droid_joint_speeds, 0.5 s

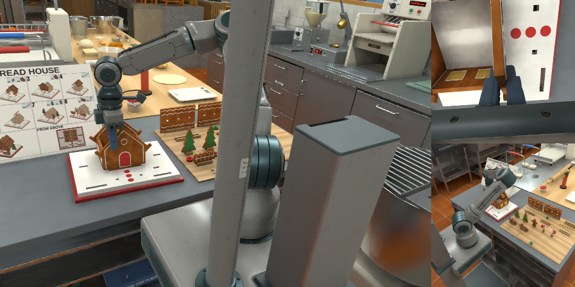R joints -152 -55 -103 112 -59 67 167, 480 197 114, 0 1 -100, -100 6 0, 7. Torso joints 572. Base. Camera -429 406 603, 75 -47 -46, -50 -86 8

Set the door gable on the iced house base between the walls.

[-0.01, -0.01, -0.02, 0.01, -0.02, -0.02, 0.01, 1.00, 0.000, 0.000, 0.000, 0.000]
